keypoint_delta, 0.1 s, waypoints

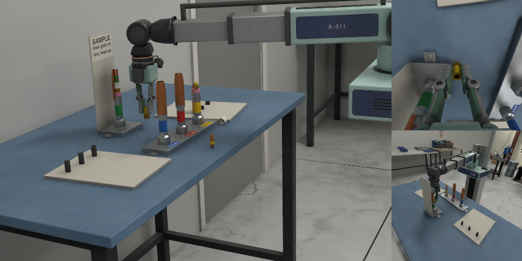R -172 488 1841, 0 100 1, 92 0 -40, 15. Camera 1388, -1 29 96, 100 5 0

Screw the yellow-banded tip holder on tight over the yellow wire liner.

R521442495504499490495499512
